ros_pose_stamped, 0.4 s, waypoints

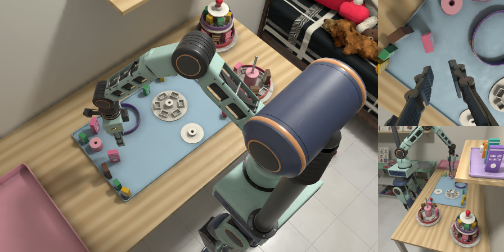R 492 253 156, -1 -2 -100, 86 -51 0, 32. Base. Camera -136 499 1374, 36 -34 -87, -66 -75 2
pose: {position: {x: 0.4917, y: 0.2530, z: 0.1558}, orientation: {x: 0.868, y: 0.496, z: -0.008, w: 0.007}}
gripper: {position: 0.0317}
base: {forward: 0.0000, left: 0.0000, turn_left: 0.000}

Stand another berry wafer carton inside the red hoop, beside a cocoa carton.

pose: {position: {x: 0.4963, y: 0.2974, z: 0.1247}, orientation: {x: 0.874, y: 0.486, z: -0.001, w: 0.000}}
